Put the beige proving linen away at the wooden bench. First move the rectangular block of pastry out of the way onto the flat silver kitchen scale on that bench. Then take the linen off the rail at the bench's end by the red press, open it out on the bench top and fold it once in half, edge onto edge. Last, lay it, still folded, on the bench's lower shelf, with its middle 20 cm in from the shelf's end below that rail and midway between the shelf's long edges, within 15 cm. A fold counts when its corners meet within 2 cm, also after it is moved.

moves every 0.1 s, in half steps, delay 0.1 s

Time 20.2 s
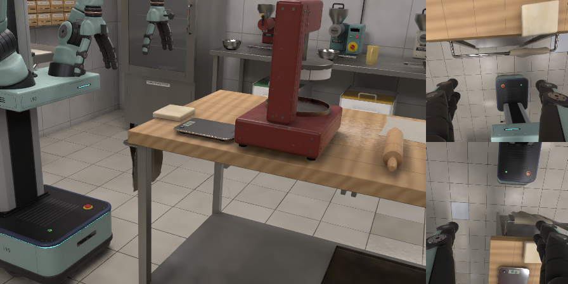C520 R398576653500600500543500590152t500408677i515590678m485590678e314479662 L442569749500600500457500410152t500592677i515409678m485409678e381477809

hold
R497500499t500504500i500497500m500497500 L501502497500502500500t500496500i500504500m500504500
R496498495501502497500t500507500i500493500m500493500 L503504492497506499500t500497501i500502501m500502501
R495498493501504497500t500510500i500490500m500490500 L507506484494512496500t500490504i500508503m500508503
R493498494501504497500t500510500i500490500m500490500 L509510479492518495500t500498500i500502500m500502500
R493498494503504497500t500509499i500490499m500490499 L513516472488524496500t500496501i500504501m500504501
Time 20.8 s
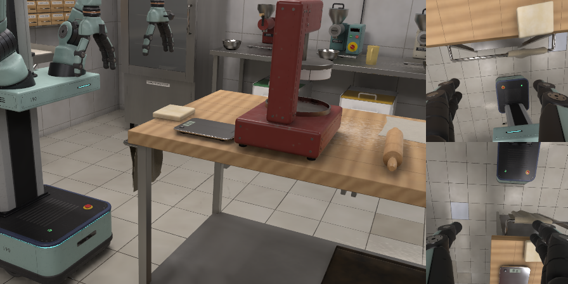C520 R397575652501600501545499590138t500419677i515579679m485579679e312479662 L444570746502600496450498413146t500585679i515416680m485416680e382477809

R490498491502506495500t500507499i500490499m500490499 L517520466485528495500t500490502i500508502m500508502
R487498488502508495500t500506500i500490500m500490500 L519520460484530491500t500502498i500499498m500499498
R486496486503508492500t500506500i500490500m500490500 L519518460484530491500t500499500i500501500m500501500
R486496486503508492500t500507500i500489500m500489500 L519520460482532492500t500507497i500495498m500495498
R485496484503510492500t500508500i500488500m500488500 L521522460482532492500
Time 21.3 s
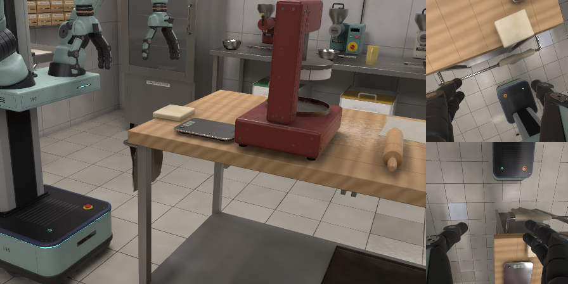C520 R394575648507600503550494586110t500430677i515563678m485563678e306477662 L448576735505598482428491431144t500583678i515417679m485417679e387480809

R483496483505510492500t500508500i500488500m500488500 L520520462484532491500
R479494478505512492500t500508500i500489500m500489500 L520520462484532493500
R476496477505514490500t500508500i500489500m500489500 L519520460483532494500
R476496477506514489500t500509500i500489500m500489500 L521522460482532492500
R477496479506514489500t500509500i500488500m500488500 L522522462482532492500
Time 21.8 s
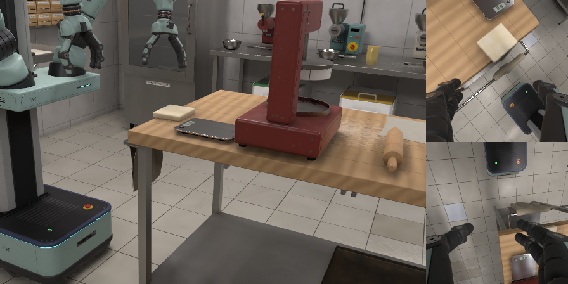C520 R389574643517598506559485580081t500443677i515546678m485546678e297475663 L454581724503594466410488458149t500587677i515415679m485415679e395485808

R476494477505514490500t500509500i500488500m500488500 L521520460484530491500
R477494479505514490500t500510500i500488500m500488500 L521520460484530491500
R476494477506514489500t500510500i500490500m500490500 L519522460483532494500
R476496477506514489500t500511500i500495500m500495500 L522522462483532494500
R478496476506514489500t500511500i500496500m500496500 L522522462482532492500
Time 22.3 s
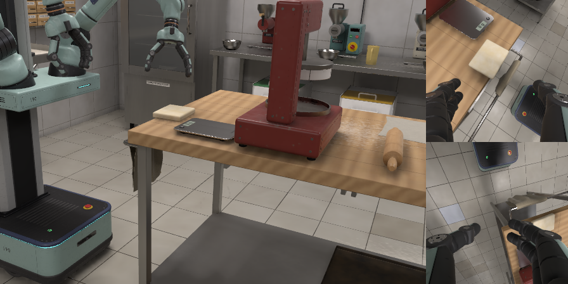C520 R383572637527596509567475570050t500458677i515530678m485530678e288474665 L459587713497588453401490487149t500587677i515415679m485415679e406494808

R479494478505512490500t500511500i500498500m500498500 L521522460482530492500
R476494477505512490500t500502499i500497499m500497499 L521522460484530491500
R476496477506514489500t500508498i500492498m500492498 L521522460484532493500
R477496479506514489500t500503500i500500501m500500501 L521522460483532494500
R479496480505512490500t500503500i500499500m500499500 L521522460483532494500
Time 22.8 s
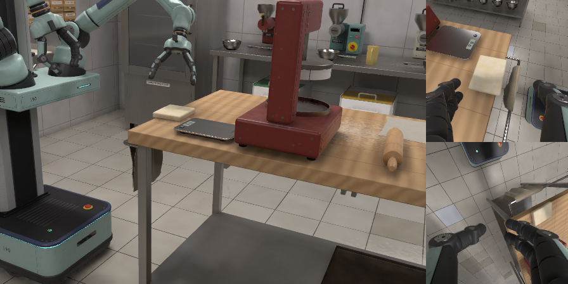C520 R377571631538592510572464560033t500469676i515525677m485525677e281473668 L464593702487581443402497518149t500587677i515415679m485415679e418509806

R483496483503510492500t500508498i500496499m500496499 L521522460484530491500
R483496485503510492500t500501500i500502500m500502500 L518524459484528493500
R483498485503510492500t500499501 L515530460487526494500
R486496486504508494500i500505501m500505501 L509538462490520495500
R489496487504506494500 L502544461492514497500
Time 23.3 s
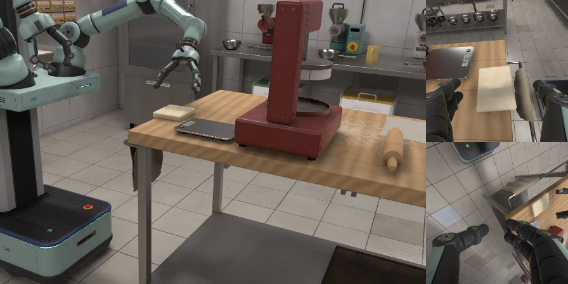C520 R373570627545589509574457552034t500471676i515527678m485527678e276473670 L468600691476574438409506542149t500587677i515415679m485415679e428526799

R489498489502506495500 L498548467495508498500
R491500493501506497500 L494546472
R494498496501504497500 L492538479e507526495
R494498496501504497500 L495526487
L497514493
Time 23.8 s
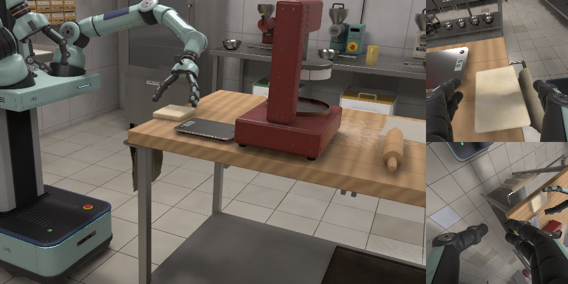C520 R371569625549587508574454548036t500470676i515528678m485528678e275472671 L467611685474573437411508545149t500587677i515415679m485415679e431535794

R497500499
hold
hold
hold
L500506500t500497500i500501499m500501499
L499514498t500496500i500504500m500504500
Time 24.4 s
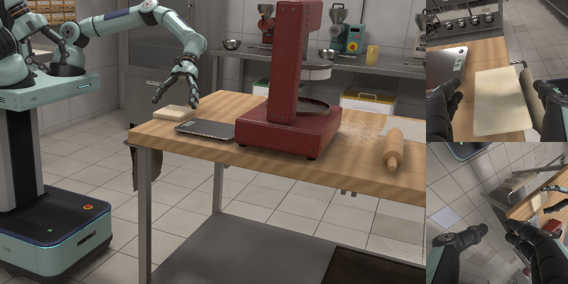C520 R371569625549587508575453548036t500470676i515528678m485528678e274472671 L467611684475573437411508545148t500586677i515415678m485415678e431535794

L500522496t500496501i500501501m500501501
L500526496500502500500t500490502i500506502m500506502
L501528497t500501500i500499500m500499500
L501530497t500497501i500504500m500504500
L500528500t500492502i500508501m500508501
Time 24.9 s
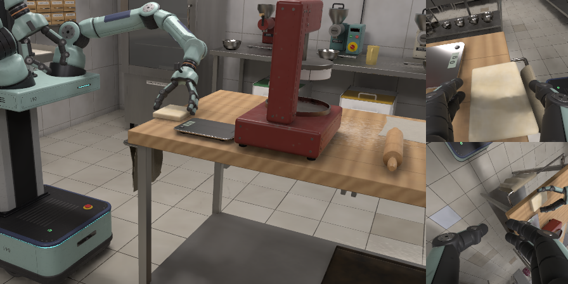C520 R371569625549587508575453548036t500470676i515528678m485528678e274472671 L467619683474573437411508546139t500580678i515419679m485419679e432540792

L500522500t500486503i500512502m500512502
L500516500t500505498i500496499m500496499
L498516501i500493498m500495498
Lt500511497m500495498
Lm500495498
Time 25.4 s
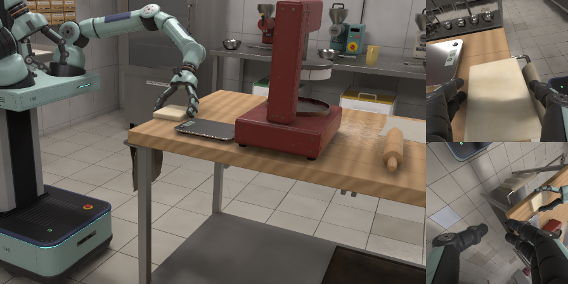C520 R371569625549587508575453548036t500470676i515528678m485528678e274472671 L467621683476573436411510545139t500582677i515420679m485421678e432541793

Lt500501499
hold
Lm500498500
L500506500t500495501i500503500m500505501
L500502500t500494501i500504500m500507501
L500500500t500495500i500504500
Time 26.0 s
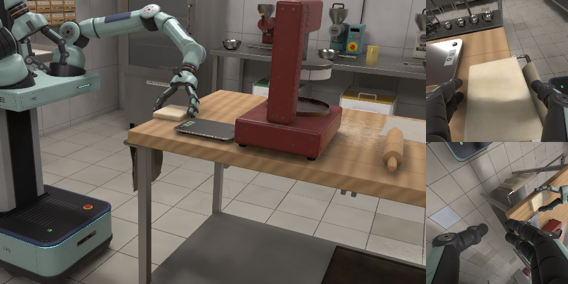C520 R371569625549587508575453548036t500470676i515528678m485528678e274472671 L467621683476573436411510545138t500580677i515421678m485418677e432541793

L498500501501500504500i500504500m500507501
Li500504500m500508501
Lt500499500i500504500
L498502501t500498500i500504500m500508501
Lt500497500i500504500m500508501
Lt500497500i500504500
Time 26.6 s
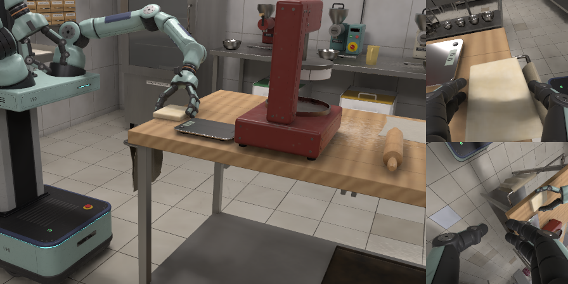C520 R371569625549587508575453548036t500470676i515528678m485528678e274472671 L467621683475573436411509545125t500574677i515429678m485424677e432541793

Lt500497500i500504500m500508501
Li500504500m500508501
Lt500498500i500499500
Lt500502500m500508501
Lm500508501
hold
Lm500508501
Lm500508501
Lm500508501
Lm500508501
Lm500508501
Lm500508501
Lm500508501
Lm500509501
hold
L496502501
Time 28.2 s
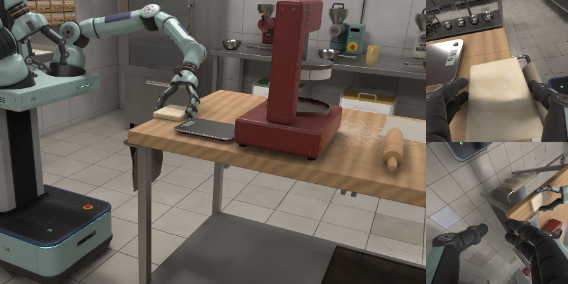C520 R371569625549587508575453548036t500470676i515528678m485528678e274472671 L467620683475573436411510545121t500574677i515430678m485432677e432541793

L496500501m500508501
L498498501m500503501
L497494499t500494500i500503500m500506501
L497490499t500489501i500507501m500510502
L498482501t500486501i500510501m500513501
L500474500
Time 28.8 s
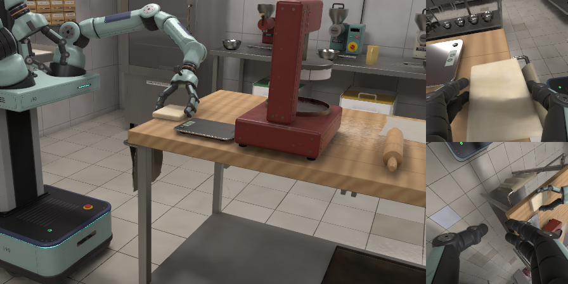C520 R371570625549587508575454548036t500470676i515528678m485528678e274473671 L467619683474573437411508545113t500570677i515435679m485434678e432540793

L500466500t500487501i500506500m500514500
L500462500m500515501
L500464500t500488500i500504500m500516500
L500472500t500487500i500504500m500517500
L501480502
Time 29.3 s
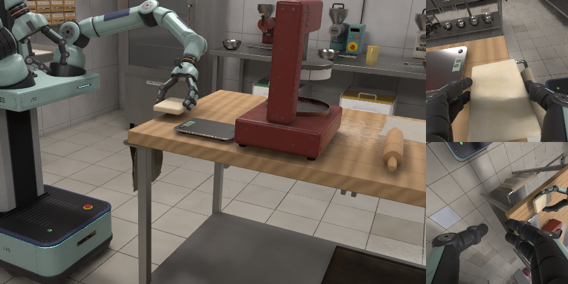C520 R371569625549587508575453548036t500470676i515528678m485528678e274472671 L467611683474573437411508545104t500566677i515441679m485436678e431535793

L501488502
Lt500487500i500504500m500517500
hold
Lt500487500i500505500m500517500
hold
L500496500t500487500i500504500m500517499
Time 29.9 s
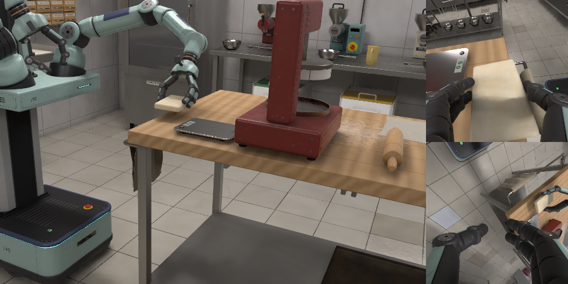C520 R371570625549587508575454548036t500470676i515528678m485528678e274472671 L467610683474573437411508545097t500562677i515445679m485440679e430535793

L502496495500496500500
L507496491500490500500t500486500m500517499
L512496482497482499500
L518496476497476499500
L523496470497470499500
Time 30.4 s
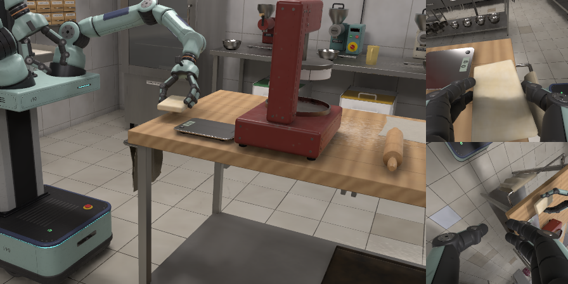C520 R371569625549587508575454548036t500470676i515528678m485528678e274472671 L470610679482572433407508535092t500559677i515447679m485442678e430533792

L527496464497464499500
L530494461497462499500t500487499i500505499m500517498
L529494459497462497500
L529496459497460497500
L529496459497460497500
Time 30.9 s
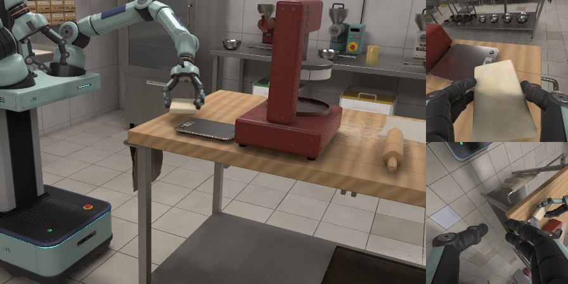C520 R371570625549587508575454548036t500470676i515528678m485528678e274472671 L478610669506571430400509501089t500558677i515449678m485444678e426528785

L530494461497462497500
L530494461497462499500
L529494459497460499500
L530494456497460497500
L528494457497462497500
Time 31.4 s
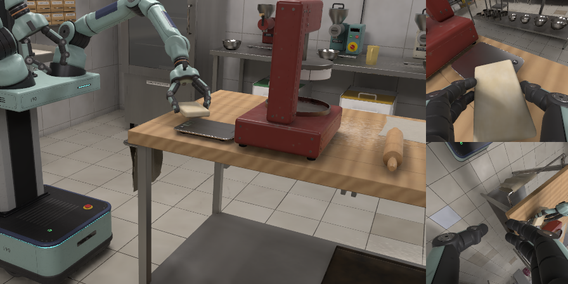C520 R371570625549587508575454548036t500470676i515528678m485528678e274472671 L487609658530569434406509467088t500557677i515449678m485445678e418522768

L529494459497462497500
R500498500 L532494460499460496500
L533492457499460496500
L530494456499462496500
L531496458499466496500
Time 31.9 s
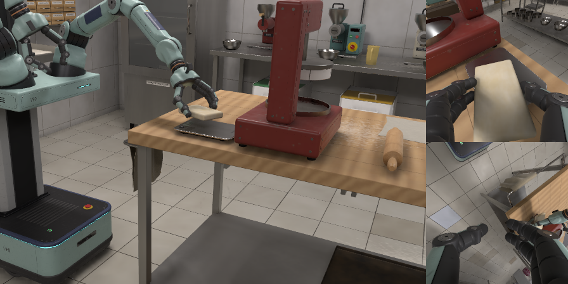C520 R371569625549587508575454548036t500470676i515528678m485528678e274472671 L495609647551567447423508437087t500557677i515450678m485445678e402527741

L531500458499472496500
L529506459499480496500
L523516465499488496500
L518520474
L512520482
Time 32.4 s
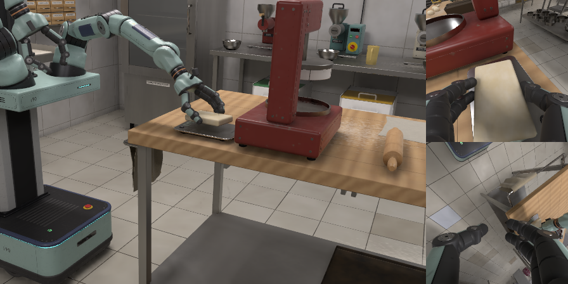C520 R371569625549587508575454548036t500470676i515528678m485528678e274472671 L502612637560566455434509425087t500557677i515450678m485445678e398548729

L509516490
L505510496
L502504499500500500500
hold
hold
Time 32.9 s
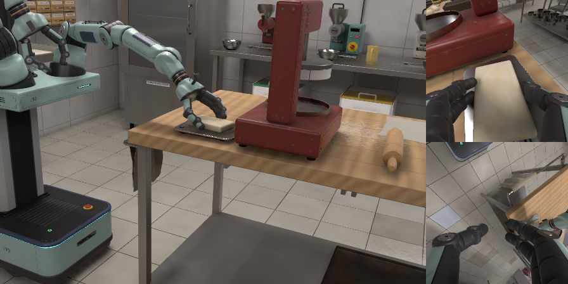C520 R371569625549587508575453548036t500470676i515528678m485528678e274472671 L504615636560566455434509425087t500557677i515450678m485445677e399555729

hold
L500500500t500492500i500501501m500511500
Lt500497500i500501500m500504500
Lt500501500i500499500m500499500
hold
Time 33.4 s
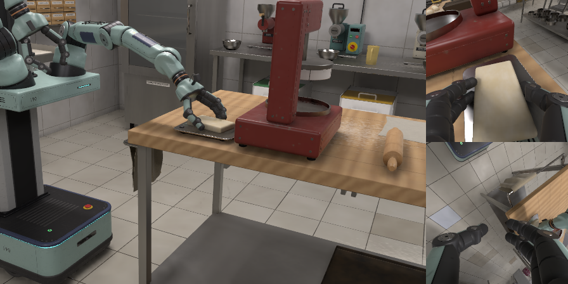C520 R371569625549587508575453548036t500470676i515528678m485528678e274472671 L504615636560566455434509425089t500558677i515450678m485444678e399555729

Li500498500
Lt500501500i500498500m500499500
Lt500502500i500496500m500499500
Lt500505500i500489500m500497500
Lt500509500i500483499m500493500
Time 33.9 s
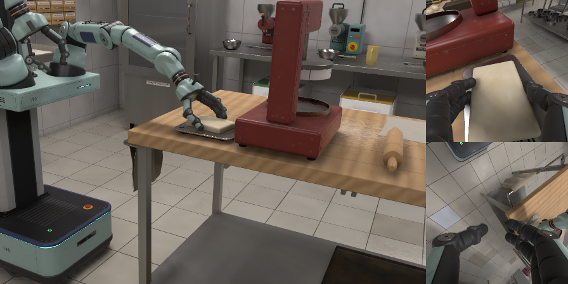C520 R371569625549587508575453548036t500470676i515528678m485528678e274472671 L504615636560566455434509425099t500563677i515445678m485439677e399555729

Lt500513499i500481499m500489500
Lt500511500i500487500m500489501
Lt500508500i500491500m500490500
Lt500506500i500494500m500493500
Lt500503500
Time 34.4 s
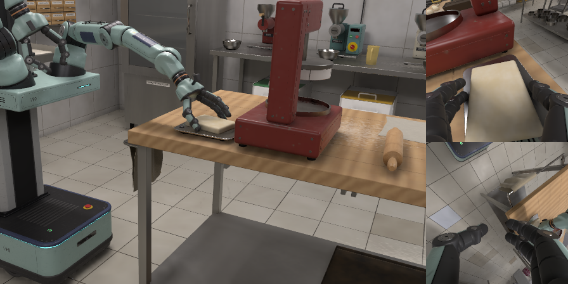C520 R371569625549587508575453548036t500470676i515528678m485528678e274472671 L504615636560566455434509425131t500578676i515425678m485424678e399555729

Lt500504500i500498500
hold
hold
hold
hold
